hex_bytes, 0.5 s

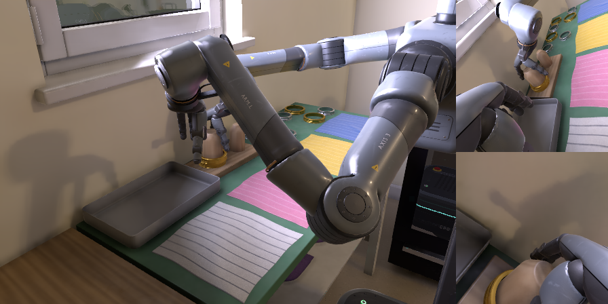R -61 470 1061, -2 100 2, -74 -2 67, 96, tips 17 -13 122, 29 106 123, 6 107 124, -13 40 67. L -75 339 747, 0 100 1, 5 1 -100, 96, tips 17 13 122, 29 -106 123, 6 -107 125, -18 -107 121. Base. Camera 1344, -1 43 90, 100 3 0

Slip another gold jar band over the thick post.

8018086DC8008008000008008008008008008008008008008008008008008008008008008000008008008008008008008008008008008008007FE800803
